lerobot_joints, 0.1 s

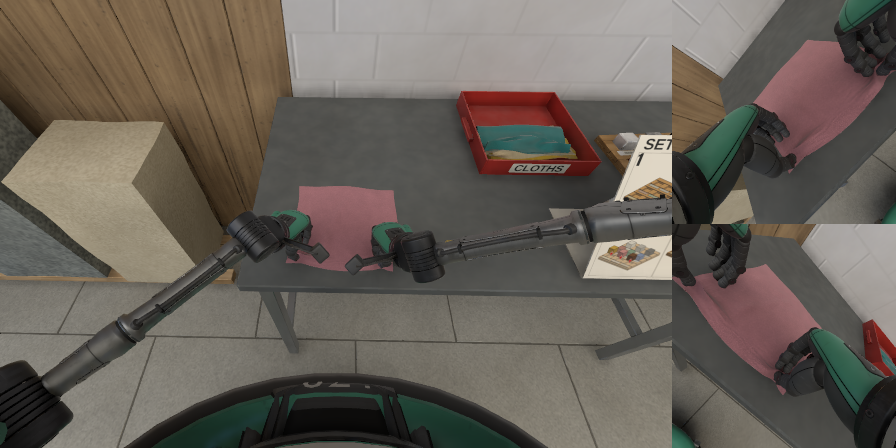R joints 74 38 -123 105 12 -51 100, 416 -98 15, 2 0 -100, 98 19 2, 3, tips 15 36 124, 21 53 125, 4 55 125, -13 49 122, -28 51 109. L joints 14 29 -45 101 11 -57 31, 436 80 26, 1 0 -100, -95 31 -1, 28, tips 15 -25 124, 21 -69 125, 4 -68 125, -12 -69 122, -28 -70 109. Torso joints 393. Base. Head 0 54. Camera 78 0 622, 58 0 -82, 0 -100 0
{"right_j1.pos": 74.0, "right_j2.pos": 37.9, "right_j3.pos": -123.0, "right_j4.pos": 104.8, "right_j5.pos": 12.4, "right_j6.pos": -50.7, "right_j7.pos": 100.4, "right_grip.pos": 3, "right_thumb_x.pos": 15.3, "right_thumb_y.pos": 35.8, "right_thumb_z.pos": 123.7, "right_index_x.pos": 20.6, "right_index_y.pos": 52.8, "right_index_z.pos": 124.8, "right_middle_x.pos": 3.8, "right_middle_y.pos": 54.7, "right_middle_z.pos": 125.0, "right_ring_x.pos": -12.8, "right_ring_y.pos": 49.1, "right_ring_z.pos": 121.9, "right_little_x.pos": -28.0, "right_little_y.pos": 50.5, "right_little_z.pos": 109.2, "left_j1.pos": 13.9, "left_j2.pos": 29.1, "left_j3.pos": -44.6, "left_j4.pos": 101.4, "left_j5.pos": 10.8, "left_j6.pos": -57.1, "left_j7.pos": 31.4, "left_grip.pos": 29, "left_thumb_x.pos": 14.9, "left_thumb_y.pos": -25.4, "left_thumb_z.pos": 124.0, "left_index_x.pos": 20.6, "left_index_y.pos": -68.5, "left_index_z.pos": 125.0, "left_middle_x.pos": 4.2, "left_middle_y.pos": -68.4, "left_middle_z.pos": 125.4, "left_ring_x.pos": -12.1, "left_ring_y.pos": -68.6, "left_ring_z.pos": 121.5, "left_little_x.pos": -27.9, "left_little_y.pos": -70.4, "left_little_z.pos": 108.8, "t1.pos": 393.4, "forward.pos": 0.0, "left.pos": 0.0, "turn_left.pos": 0.0, "pan.pos": 0.0, "tilt.pos": 54.0}

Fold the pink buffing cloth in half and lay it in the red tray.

{"right_j1.pos": 73.7, "right_j2.pos": 37.7, "right_j3.pos": -123.1, "right_j4.pos": 104.3, "right_j5.pos": 12.0, "right_j6.pos": -50.6, "right_j7.pos": 100.6, "right_grip.pos": 4, "right_thumb_x.pos": 15.3, "right_thumb_y.pos": 35.7, "right_thumb_z.pos": 123.9, "right_index_x.pos": 20.6, "right_index_y.pos": 53.7, "right_index_z.pos": 124.9, "right_middle_x.pos": 3.8, "right_middle_y.pos": 54.7, "right_middle_z.pos": 125.0, "right_ring_x.pos": -12.8, "right_ring_y.pos": 49.9, "right_ring_z.pos": 121.9, "right_little_x.pos": -27.9, "right_little_y.pos": 50.5, "right_little_z.pos": 109.2, "left_j1.pos": 14.2, "left_j2.pos": 28.7, "left_j3.pos": -44.7, "left_j4.pos": 100.8, "left_j5.pos": 10.9, "left_j6.pos": -56.9, "left_j7.pos": 31.2, "left_grip.pos": 29, "left_thumb_x.pos": 15.0, "left_thumb_y.pos": -25.2, "left_thumb_z.pos": 124.0, "left_index_x.pos": 20.5, "left_index_y.pos": -68.6, "left_index_z.pos": 125.0, "left_middle_x.pos": 4.2, "left_middle_y.pos": -68.5, "left_middle_z.pos": 125.4, "left_ring_x.pos": -12.1, "left_ring_y.pos": -68.6, "left_ring_z.pos": 121.5, "left_little_x.pos": -27.8, "left_little_y.pos": -70.5, "left_little_z.pos": 108.8, "t1.pos": 393.3, "forward.pos": 0.1, "left.pos": -0.1, "turn_left.pos": 0.0, "pan.pos": -0.2, "tilt.pos": 53.9}
